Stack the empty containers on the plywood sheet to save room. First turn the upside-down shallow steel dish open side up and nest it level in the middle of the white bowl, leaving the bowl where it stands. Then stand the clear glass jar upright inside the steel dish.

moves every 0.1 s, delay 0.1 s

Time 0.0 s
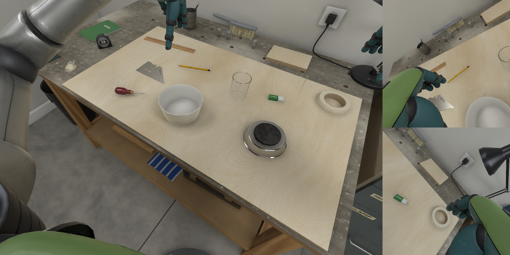C553 R601564345500600500529501596096t515488623i521606624m504606625r487607622l472604602e626554252 L488566381500600500471499404096t515512623i521394624m504394625r487393622l472396602e409557331

hold
Rt507504501i500503499m500501500
Rt537527501i501509496m500509499r500504499
Rt558557487i503525486m500522495r499513495l497504497
Rt551582467i505530479m500539482r497528485l494509493
Rt511588453i505530475m500536479r496531480l490516486
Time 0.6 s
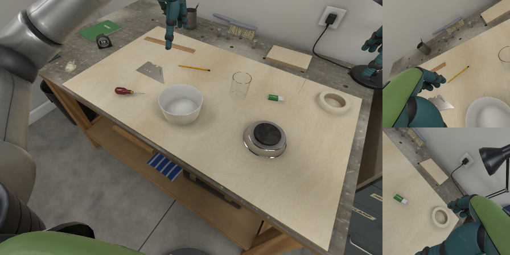C553 R601564345500600500529500596082t564524619i523621617m504622623r487615619l471605602e626554252 L488566381500600500471499404096t515512623i521394624m504394625r487393622l472396602e409557331

Rt486562463i503516485r496522484l491516485
Ri501508491m501509491r498512489l493513486
Rl497505493
Rt493505498i500503497 Lr500501500
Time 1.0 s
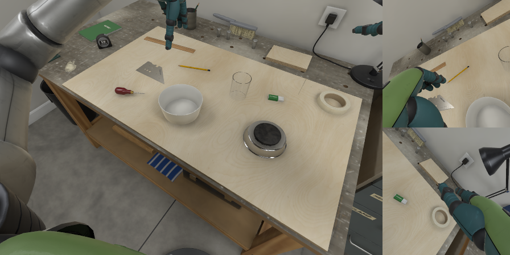C553 R601564345500600500529500596033t563598577i526641600m504652603r483643600l462620589e626554252 L488566381500600500471499404096t515512623i521394624m504394625r487393622l472396602e409557331

R500502500500499500500t495503499l499502497 L502502499500501500500t500494501i500506501m500506500r500506500l500504502
R501506500500496499500t496502500 L504505497501503499500t500489501i500511501m500512500r500512500l500509504
R502513499500492499500t498501500i500501499l499503497 L509510493501505499500t500488501i500512501m500512500r500512500
R502520498499489498500t499501499i500501499 L513516489502508498500t500487500i500512500m500512500r500512500
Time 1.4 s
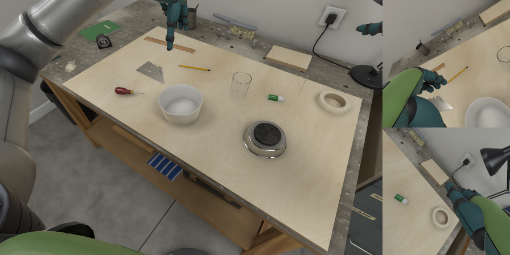C553 R601565345501600500525500597030t556603575i526643598m505653602r483645598l461620588e626556251 L489568380500600500469500405086t515504624i521403626m504402625r487402622l472402605e409558331

R503526498499486498500l500502497 L518522485502511497500t500488500i500511500m500512500r500512500l501505503
R503529499499483498500i500501498l500502497 L521526482503514496500t500488500i500511500m500512500r500512500l501509503
R503530499500482498500l500500499 L523527481503515496500t500488500i500511500m500512500r500512500l501513503
R504531498500482497500 L524528481503515496500t500495500i500502500m500501500r500505500l500510501
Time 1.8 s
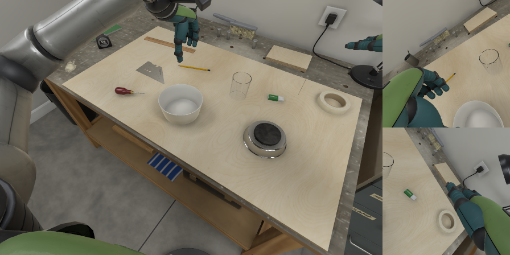C553 R602577345504600499503501600029t555604574i526643598m505653602r483645598l460623585e628562247 L497578373505600504452506412058t515489624i521417626m504417625r488417622l473411609e407564329

R504530498499482497500i500500499 L523528481503515496500t501484498i500507499m500503499r500504500l500508500
R504530498499483497500i500500499 L523527481503515496500t500499500i500503500m500503500r500502500l500502500
R504531498500482498500 L523528481503515496500t500495500i500505500m500504500l500502500
R504530498500482498500i500501499 L524528481503515495500t501486497i500511499m500508499
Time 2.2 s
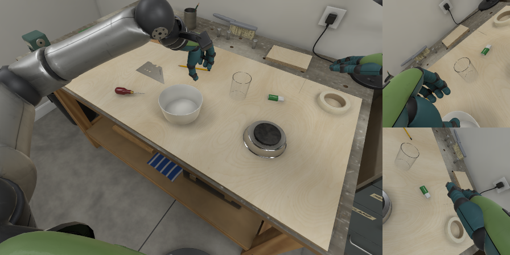C553 R604588344508600499480502598027t555604574i526640602m505653602r483645598l460622585e628566244 L506588366510599506437512424041t516478624i521424625m504421625r488422622l473420609e406569327

R504530498499482497500i501504495 L523528481503515495500t500503500i500499500m500501500e501514496
R503530498499482497500 L523528482503514496500i500497500e502513497
R503530498499483498500 L523527482503514496500
R503531498499483498500 L523529481503515496500
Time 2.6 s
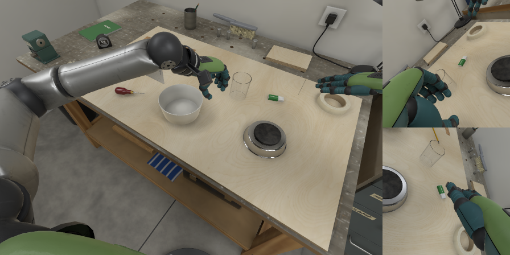C553 R606601343512599501454505589027t555604574i526640601m505653602r483645598l460622585e628572242 L517600359518598508422519440038t516478624i521426625m504425625r488423622l473421609e407576325

R503531498500482497500i500503496 L523528482503515496500
R504531498500482497500e497507502 L523528482503514496500
R504531498499482497500 L524528482503515495500
R504529498499482497500 L523528482503515496500
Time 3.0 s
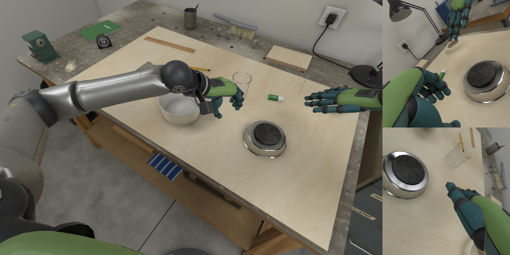C553 R608616342515599504430508571027t555604574i526640601m505653602r483645598l460622585e626577243 L529614349526596507411527462044t515483624i521424625m504424625r488423622l473421609e412585324

R503529498499483497500 L521525483503513496500
R504527498500485498500 L519523485503512496500
R502521499500488498500 L514517489502509497500
R502514499500492498500 L509511493501506499500
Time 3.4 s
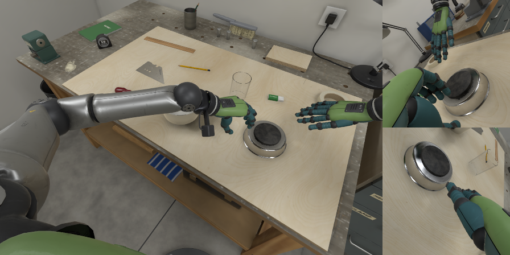C553 R609628341517598508415511552027t555604574i526640601m505653602r483645598l460622585e623580245 L538625343533594506407533482044t515483624i521424625m504424625r488423622l473421609e416589324

R501507500499495499500 L505506496
R500502500
R500500500500500500500 L500501499500500499500
hold
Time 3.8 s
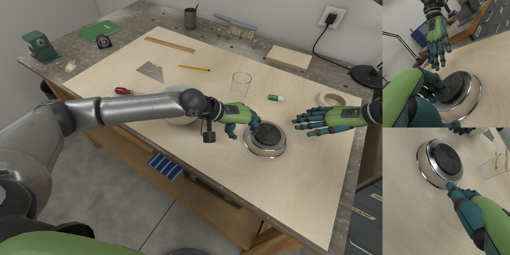C553 R609631341518598508412512546027t555604574i526640601m505653602r483645598l460622585e623581246 L540627341533594505407534485044t515483624i521424625m504424625r488423622l473421609e417590324

L500500500500500500500
hold
R500501501 L500501501
R499503503 L500502503
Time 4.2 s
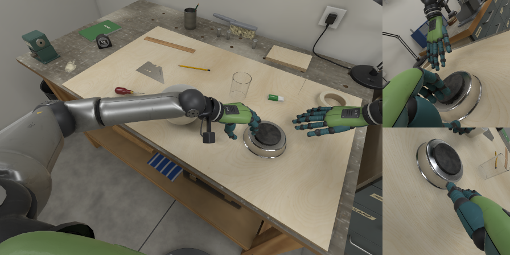C553 R610631341518598508412512547027t555604574i526640601m505653602r483645598l460622585e623581246 L540627341534594505407534485044t515483624i521424625m504424625r488423622l473421609e417590324

R498507504 L500505505
R497512504 L500508505
R495516503 L501511504
R493519500 L501512502
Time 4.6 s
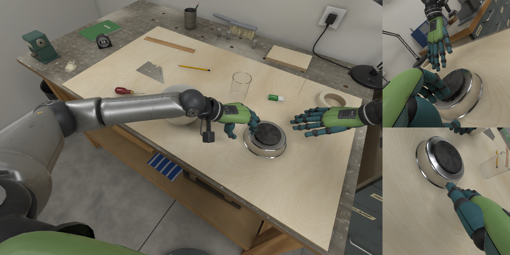C553 R609634343518598508412512547027t555604574i526640601m505653602r483645598l460622585e621582247 L540629343534594505407534485044t515483624i521424625m504424625r488423622l473421609e418590324

R493520498 L501512501
R494518497 L501512501
R494514498 L503511501
R495508499 L504509500
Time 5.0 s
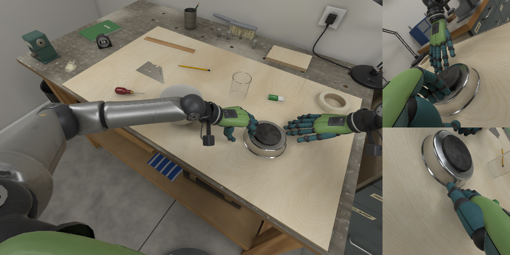C553 R606642342518598508412512547027t555604574i526640601m505653602r483645598l460622585e620586247 L540634344534594505407534485044t515483624i521424625m504424625r488423622l473421609e419592324

R497505500 L507506501
Ri502503495 L510504501
Ri503504495 L513504501
Ri503504494 L513503502
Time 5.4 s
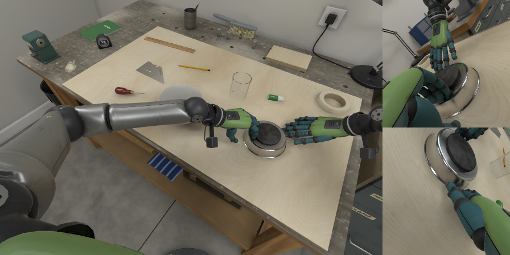C553 R605644342518598509413512547027t555604574i524640601m505653602r483645598l460622585e619587247 L543636344534594506407535486042t515483624i521426625m504426624r488423622l473421609e422594324

Ri505505493 L513501502500500500500i500495501m500494502
Ri506505492 L510498501500500498500i500492501m500491503
Ri507506491 L508494501500500497500i500490502m499489504
R496503499i507506490 L509490501501500495500i501488502m499487504
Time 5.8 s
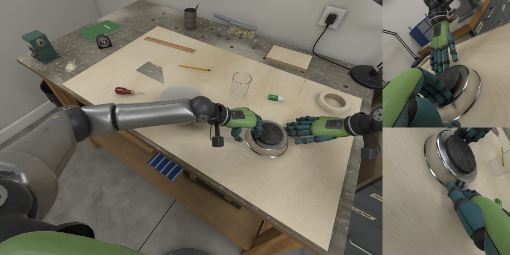C553 R606644342518598509413511548027t555604574i520639602m505653602r483645598l460622585e620587246 L547635345536593506408536485037t515483624i521431624m504431623r488423622l473421609e425595324

Ri509507489 L510488501501500494500i501486502m499485504
R496503499 L511487501501500493500i501486501m499484503
R497502499i511507490m500499501 L512486501501501492500i501485501m499483503
R497502499i512509489 L514487501501501492500i501486500m499483503
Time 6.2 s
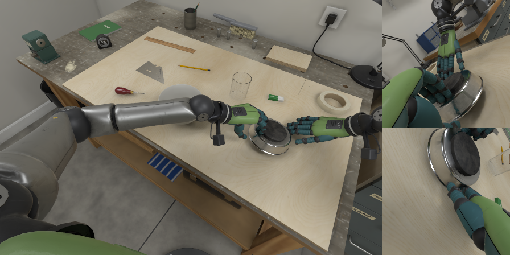C553 R606644342518598509414511549027t555604574i518639599m505653602r483645598l460622585e620587246 L550630345543590507411544486040t515483624i521428625m504429624r488423622l473421609e425595324

R497502500i517509489 L514488502501500492500i501487500m499484503
R496501500i515510488m500500501 L515490501501500492500
R495501500i518506492 L514491501501500492500
R494500500i516508489 L513494501501500492500i500491501
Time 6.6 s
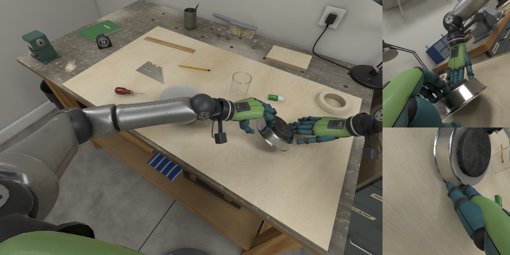C553 R608645342518598508414511550028t555604574i522641597m505654601r483645598l460622585e619587246 L554623346555583509418555487047t515483624i521422625m504421625r488423622l473421609e426596324

R494500500i516507490 L512496501501500492500i500494501m500491502
R495499500i511505493 L511497500500500492500i500497501m500494502
Ri509504494 L511494500500501491500i500506500m500496502r500502500
Ri506503495 L511491501501501490500i500509500m500497502r500503500
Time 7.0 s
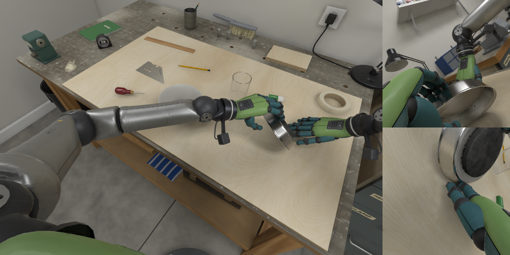C553 R607645342518598508413512548030t555604574i536643595m503656599r483645598l460622585e619587246 L559619347565575511426566488053t515483624i521414626m503417626r487421622l473421609e427597323

R499500500i502503496 L510488502501500491500m501505499r500502500
Ri494500502m502498502 L507489500501500493500i500505499m501508498r500500499
Ri492500502 L504494500501500496500t500498500m500508498r500499500
Ri491498505m502497503 L501497501i500501500
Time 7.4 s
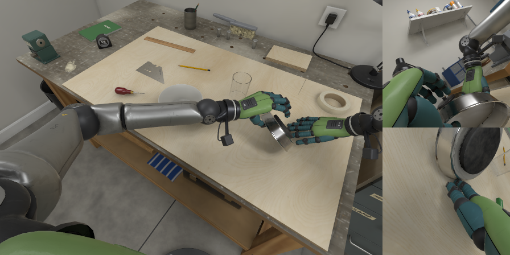C553 R607645342518598508413512547031t555604574i540646591m503655600r483645598l460622585e619587247 L563615347575566511435576490048t515484624i521423626m504419626r487424622l473421609e430594326

Ri491497505m502496504 Lt499498500
Lm500501500
L500500500t499500501i500501500r500501500
L500500500500500499500t500501500i500506500m500505500r500505500l500505500
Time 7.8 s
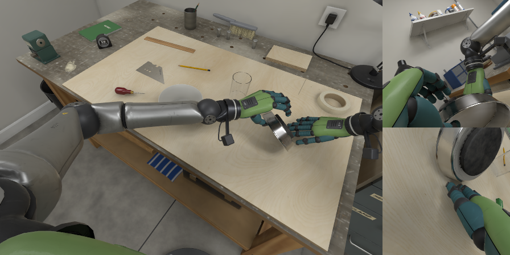C553 R607644342518598509412512547029t555604574i528644596m504653602r483645598l460622585e619587247 L564614347576564512436576490044t515483624i521424626m504423625r487423622l473421609e430594326

Rm501497504 L499500500500500498500m500505500r500505500
L498500500500500496500i500506500m500505500r500505500l500505500
L497499499501500494500i500506500m500506500r500505500l500505500
L496498499501500493500i500506500m500505500r500505500l500505500
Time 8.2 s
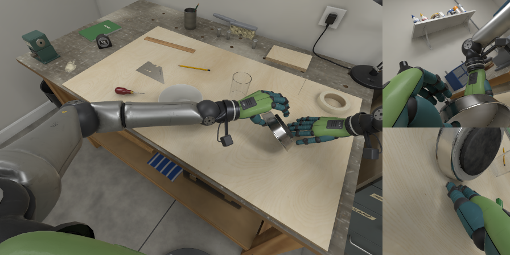C553 R607644342518598509412512547029t555604574i527643597m504653602r483645598l460622585e619587247 L563614347578562512439579490040t515484624i521430626m504428626r487428622l473426609e429592327

L495499499501500493500i500506500m500506500r500505500l500505500
L496499500501500493500i500506500m500506500r500505500l500505500
Rm501497503 L496499500501500492500i500506500m500506500r500505500l500505500
L496500500501500493500i500506500m500506500r500505500l500505500
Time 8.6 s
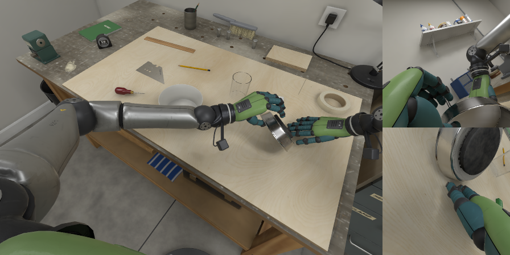C553 R607644342517598509412511547029t555604574i527643597m504653602r483645598l460622585e619587247 L562613347584553513448585492033t515484624i521437626m504435626r487434622l472432609e428591327

L496500499501500494500i500506500m500506500r500505500l500505500
L497499499501500495500i500506500m500506500r500505500l500505500
Li500507499m500506499r500506500l500505500
Lm500506499r500506500l500505500
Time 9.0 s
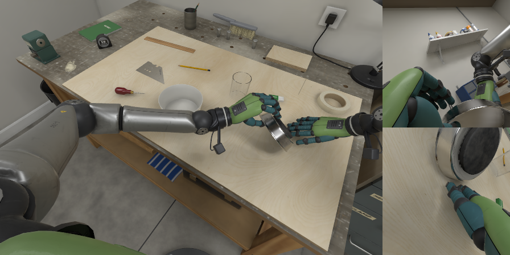C553 R607644342517598509412511547029t555604574i527643597m504653602r483645598l460622585e619587247 L560612347589544514456590493026t515484624i521444626m504443626r487440622l472438609e427592326

Lt500495500i500502500m500501500r500507500l500507500
Lt501486498i499504498m500501499r500507500l500508500
Lt502475495i499509496m501503498
Lt503467490i498515492m501507496
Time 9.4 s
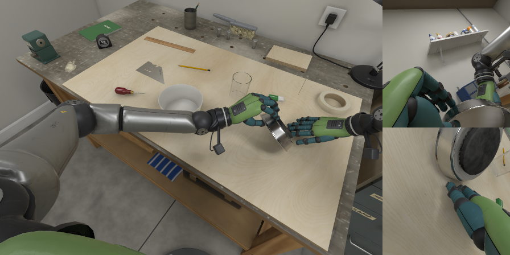C553 R607644342517598509412511547029t555604574i527643597m504653602r483645598l460622585e619587247 L560612347589544514456590493017t515480624i521449625m504447625r487448622l472446609e427592326

Lt502473491i499517492
Lt501477492i496524489m500509497r500503500l501502500
Li493525488
Lt501482494i498527487
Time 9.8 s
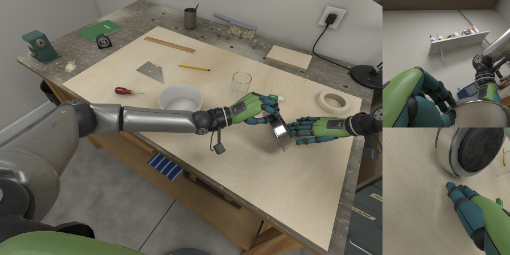C553 R607644342517598509412511547029t555604574i527643597m504653602r483645598l460622585e619587247 L561611347589543514458590493002t516465621i521446626m504450623r487451622l472449609e428592327

R501500501 L499501500i498527486l500501500
R503500501 L498498501499500503500
R505498501 L496490502498499505500
R508496501 L494481504498499506500
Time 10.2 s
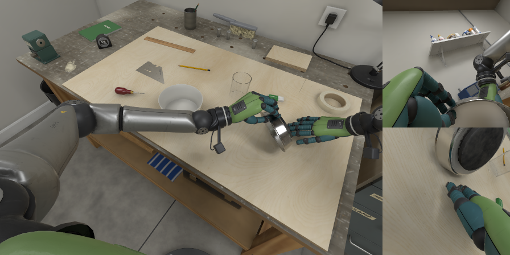C553 R607644342518598509412512547029t555604574i527643597m505653602r483645598l460622585e619587247 L560610347589543514458590493001t516466621i521448626m503452623r487454622l473451609e427592326

R510493501 L492475505498499506500t502480493i497526487m501507497
R512491502m500500501 L493468507498498505500t503473490i498518491m501507498
R512488502m499502498 L492470507498498506500t505471489i498515492
R510486502m499502497e504490503 L490475507497498507500t506468487i498513493
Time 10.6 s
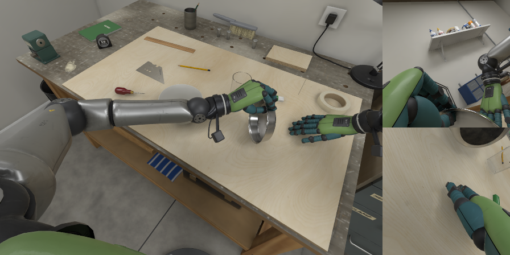C553 R611642343518598508412512547028t555604574i527643597m505651605r483645598l460622585e620585248 L557601349585550515451586489000t513469623i520459622m504456623r487454622l472451609e422591326

R509485501m499503496 L487479509497497508500
R510481501m500503496 L482483514496496511500
R510479502 L477484520495494514500
R508479502 L475485521494494515500m501508495
